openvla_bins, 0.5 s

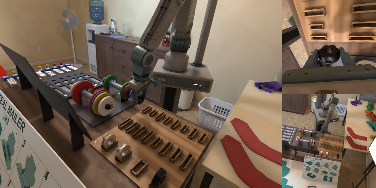R -5 20 755, -4 73 68, -63 50 -59, 57. Base. Camera 471, 7 -88 -47

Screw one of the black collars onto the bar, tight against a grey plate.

124 122 182 134 133 122 109 128 128 128
